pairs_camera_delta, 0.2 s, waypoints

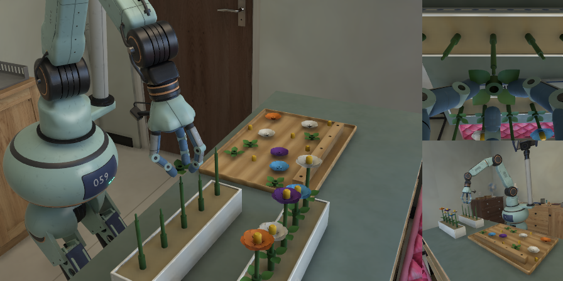R -56 51 921, 21 91 36, 86 -34 37, 31, tips 0 -24 146, 22 14 146, -17 10 145. Base. Camera 699, -3 -88 -46

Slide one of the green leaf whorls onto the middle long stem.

position x=+0 y=+11 z=+5 rotation rx=+0.0 ry=+0.5 rz=-0.1 grip=-15 thumb thumb_x=+0 thumb_y=+2 thumb_z=-1 index index_x=-3 index_y=-3 index_z=-1 middle middle_x=+0 middle_y=+1 middle_z=+0 | base forward=+0 left=+0 turn_left=+0.0
